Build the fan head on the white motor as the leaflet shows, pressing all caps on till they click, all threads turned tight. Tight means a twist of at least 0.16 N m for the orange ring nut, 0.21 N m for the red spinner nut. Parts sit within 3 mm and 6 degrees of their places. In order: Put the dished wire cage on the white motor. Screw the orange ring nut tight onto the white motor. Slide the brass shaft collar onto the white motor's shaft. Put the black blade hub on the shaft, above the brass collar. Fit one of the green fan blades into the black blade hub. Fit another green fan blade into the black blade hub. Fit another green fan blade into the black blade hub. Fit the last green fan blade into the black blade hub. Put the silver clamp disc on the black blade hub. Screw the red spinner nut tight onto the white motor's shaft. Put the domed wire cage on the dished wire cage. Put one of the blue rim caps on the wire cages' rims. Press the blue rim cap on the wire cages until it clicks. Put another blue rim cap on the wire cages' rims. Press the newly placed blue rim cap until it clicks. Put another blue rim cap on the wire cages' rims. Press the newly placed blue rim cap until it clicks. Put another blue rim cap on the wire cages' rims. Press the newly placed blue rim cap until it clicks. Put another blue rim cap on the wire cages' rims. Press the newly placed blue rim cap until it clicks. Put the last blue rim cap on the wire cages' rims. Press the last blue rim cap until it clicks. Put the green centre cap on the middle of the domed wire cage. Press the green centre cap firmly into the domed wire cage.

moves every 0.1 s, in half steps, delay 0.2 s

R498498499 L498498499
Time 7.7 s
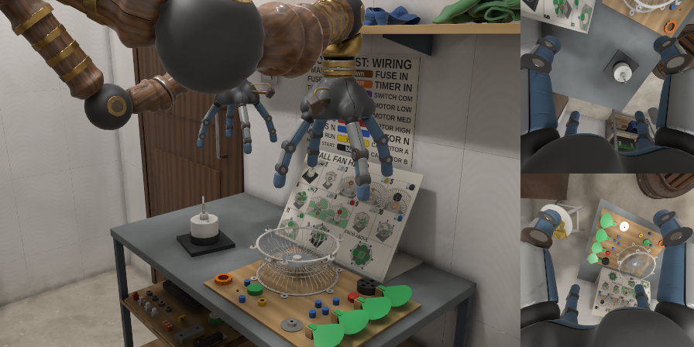C516 R534565468500600500471500596196t500390679i609500679m500609679r391500679e486501376 L483578601500600500529500404195t500610679i610500679m500390679r390500679e409542535

hold
L498496499e519496489
Le531496475
R497496498e504506505 Le537496469
Re507508504 Le541498467
Re507510504 Le544498467
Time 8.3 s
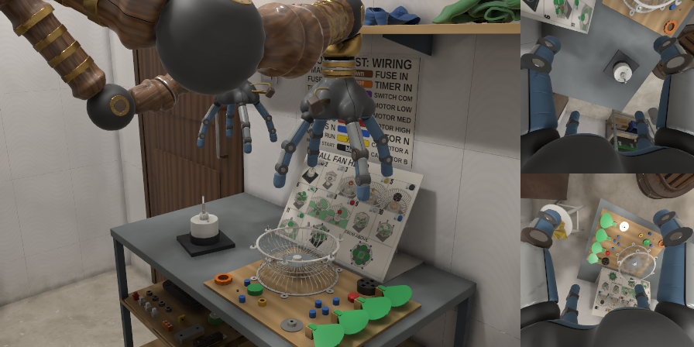C516 R534565469500600500471500596196t500390679i609500679m500609679r391500679e486502376 L483578601500600500529500404195t500610679i610500679m500390679r390500679e412542532

Re508512506 Le545498468
Re508514506 Le546496471
Re508516506 Le545498472
Re508516506 Le545498475
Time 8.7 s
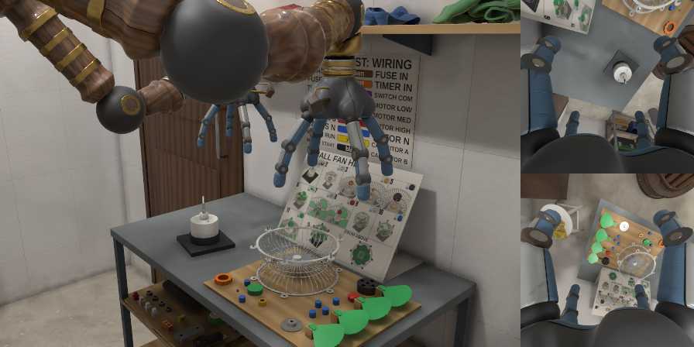C516 R534565468500600500471500596196t500390679i609500679m500609679r391500679e487504375 L483578601501600500529499404195t500610679i610500679m500390679r390500679e420543525

Re510516507 Le544498477
Re510518507 Le543498478
Re510518507 Le541498482
Re510518507 Le539498485
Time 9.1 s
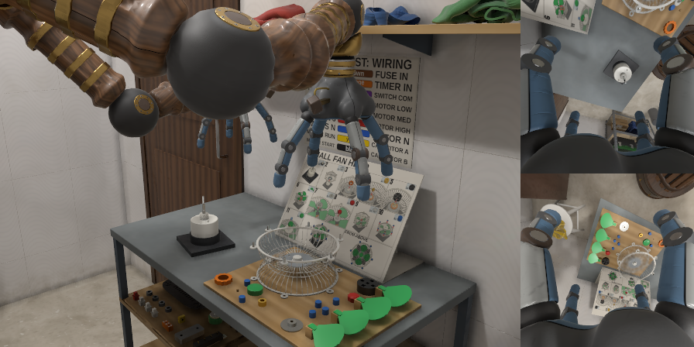C516 R534565468500600500471500596196t500390679i609500679m500609679r391500679e488508375 L483578601501600500529499404195t500610679i610500679m500390679r390500679e429543519

Re510518507 Le536498486
Re509518508 Le535498487
Re509516508 Le531500489
Re509516508 Le527500492
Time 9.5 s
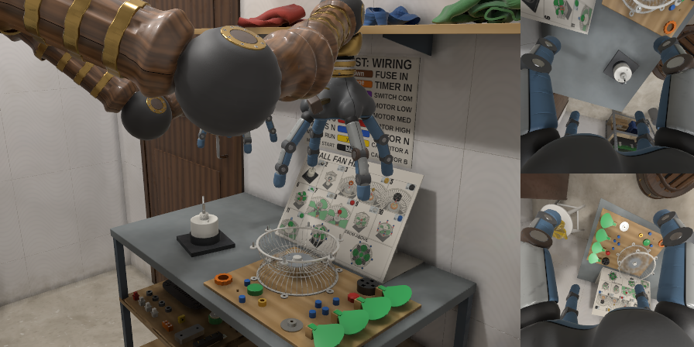C516 R534565468500600500471500596196t500390679i609500679m500609679r391500679e490513375 L483578601500600500529500404195t500610679i610500679m500390679r390500679e436544515

Re507514507 Le526500493
Re507512507 Le522498496
Re507512507 Le518500498
R498500499e504510508 Le516500498
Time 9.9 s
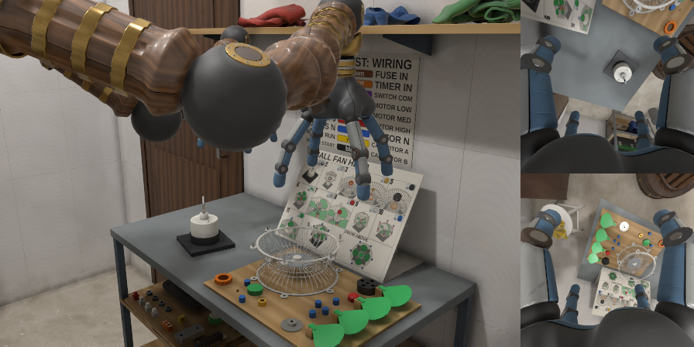C516 R534565468500600500471500596196t500390679i609500679m500609679r391500679e492517376 L483578601500600500529500404195t500610679i610500679m500390679r390500679e442545512

Re504508508 Le513498499
R497500501 L497500501
Re503504507 Le507498500
hold
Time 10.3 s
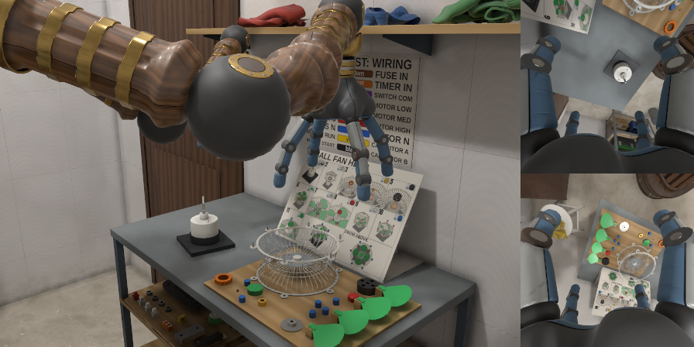C516 R534565468500600500471500596196t500390679i609500679m500609679r391500679e492519376 L483577601500600500529500404195t500610679i610500679m500390679r390500679e445545511

L497500498
hold
hold
hold
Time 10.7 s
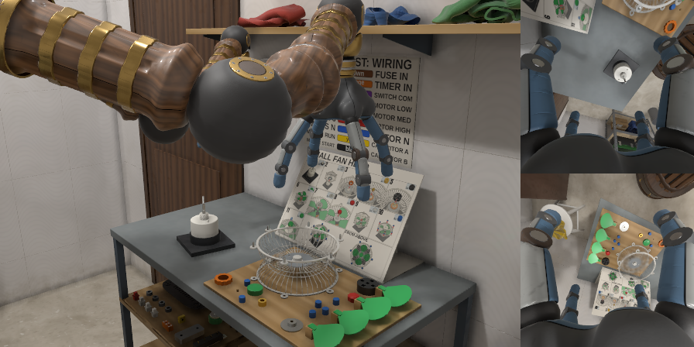C516 R534565468500600500471500596196t500390679i609500679m500609679r391500679e493520376 L483578601500600500529500404195t500610679i610500679m500390679r390500679e446545511

R496502495e503494499 L493498503e507492500
R495510489e503488488 L486498507e511486498
R491526477e501482469 L468494515e515478496
R486544464e497480455 L449492526e522466496
R479564445e483508443 L427492538e528456502
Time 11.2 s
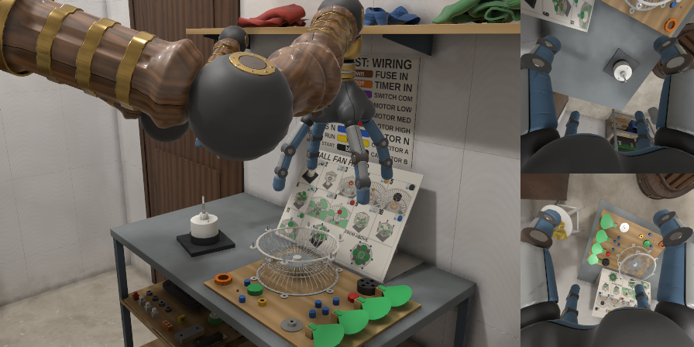C516 R534567467500600500471500596196t500390679i609500679m500609679r391500679e493519374 L481578602500600500529500404195t500610679i610500679m500390679r390500679e447544510

R473580432e467540437 L408494547e529448510
R472590426e456554437 L400498553e531442518
R472594423e452554439 L402502553e531436526
R472594426e450552442 L418504544e528438526
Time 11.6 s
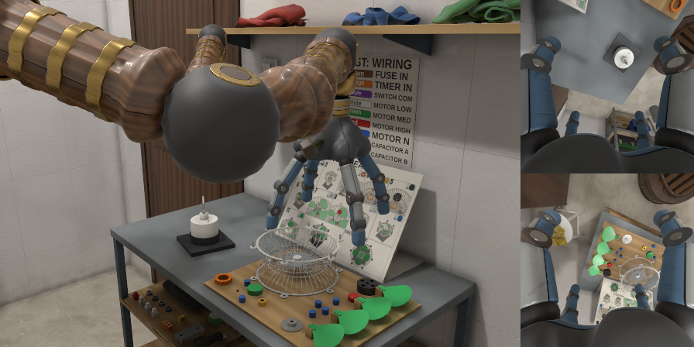C516 R530583454500600500471500596196t500390679i609500679m500609679r391500679e489520361 L464577610501600500529499404195t500610679i610500679m500390679r390500679e452536510

R474586430e452546449 L437504533e523442523
R478570442e461534462 L461502519e516458516
R483552457e470524473 L478500512e509474508
R489532473e483514486 Le503488502
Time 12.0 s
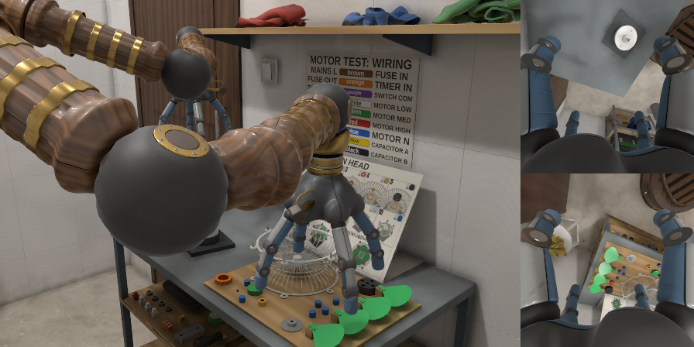C516 R525603439500600500471500596196t500390679i609500679m500609679r391500679e478532347 L448578618501600499529499404195t500610679i610500679m500390679r390500679e458522516

R493516488
hold
R497500501
hold
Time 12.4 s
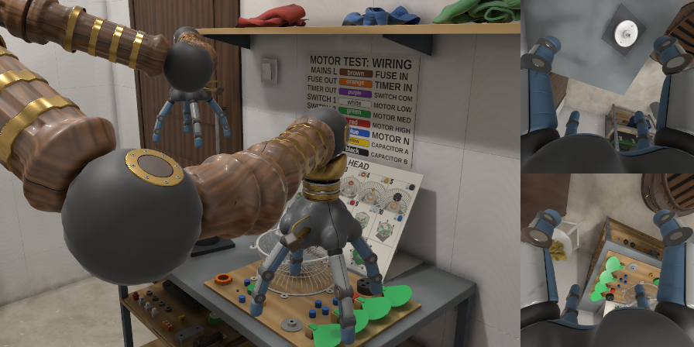C516 R523609434500600500471500596196t500390679i609500679m500609679r391500679e473535342 L447578619500600500529500404195t500610679i610500679m500390679r390500679e460518517

L497498501
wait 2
R496496499
L494498501
hold
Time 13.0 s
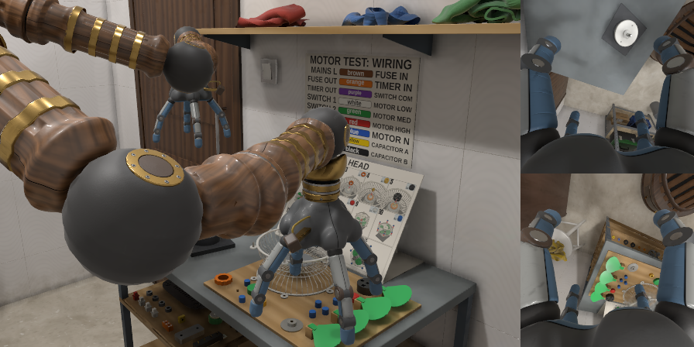C516 R523609434500600500471500596196t500390679i609500679m500609679r391500679e473535342 L447578619500600500529500404195t500610679i610500679m500390679r390500679e460518517

R497498501
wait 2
B501500503
R497498501 B504501513
B509501526
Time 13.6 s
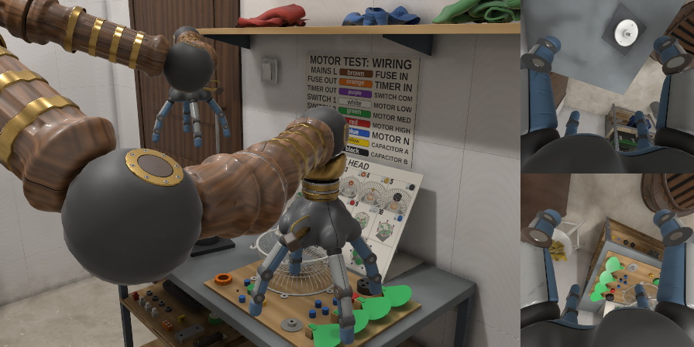C516 R523609434500600500471500596196t500390679i609500679m500609679r391500679e473535342 L446577619500600500529500404195t500610679i610500679m500390679r390500679e459518517

B514502539
B518503550
B521504560
B523504567
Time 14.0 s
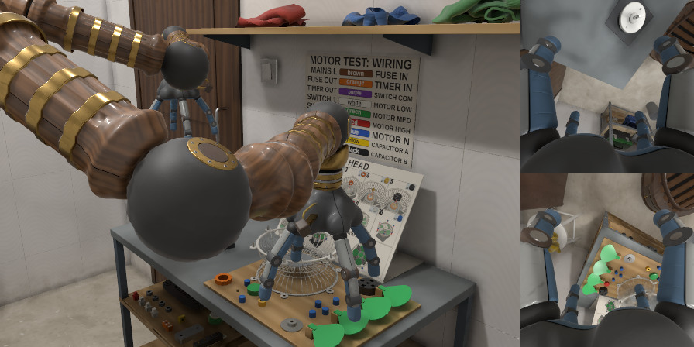C516 R527609451500600500463500593196t500390679i609500679m500609679r391500679e483535353 L434577629500600500538500407195t500610679i610500679m500390679r390500679e457519526

B525504572
B525504574
B525504573
B524504569
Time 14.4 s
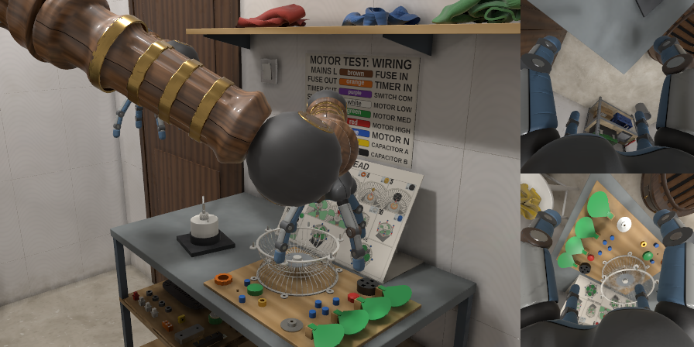C516 R532609493500600500444500583196t500390679i609500679m500609679r391500679e508535385 L403578647500600500556500417195t500610679i610500679m500390679r390500679e448519550

B522504563
B518504554
B515503543
B511501531
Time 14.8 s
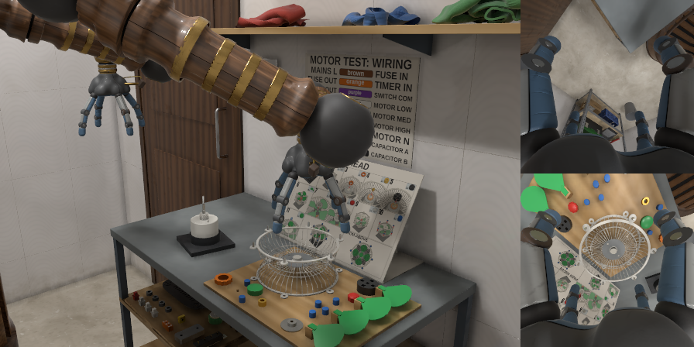C516 R527609533500600500429500570196t500390679i609500679m500609679r391500679e526535424 L371578659500600500571500430195t500610679i610500679m500390679r390500679e433518573

B506500518
hold
hold
hold
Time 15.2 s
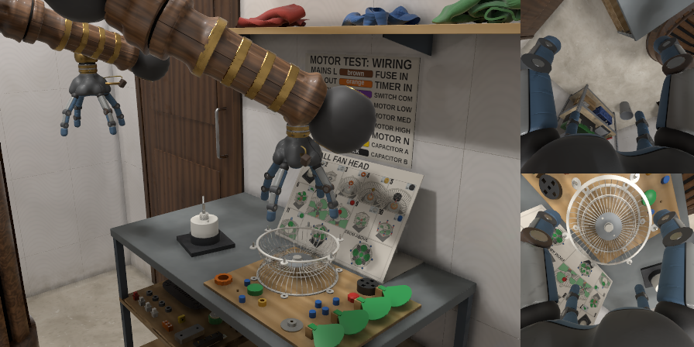C516 R523609548500600499423500564196t500390679i609500679m500609679r391500679e532535444 L357578661500600500577500436195t500610679i610500679m500390679r390500679e424518583

hold
hold
hold
Re512478508
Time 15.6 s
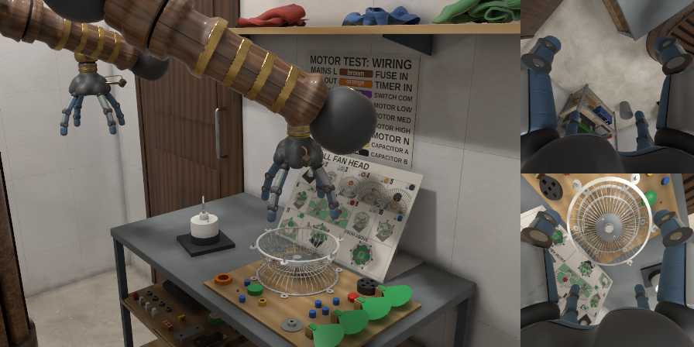C516 R523609548500600500423500564196t500390679i609500679m500609679r391500679e532535443 L357577661500600500577500436195t500610679i610500679m500390679r390500679e424518583

Re522456510
Re526448512
Re524446514
Re522446517
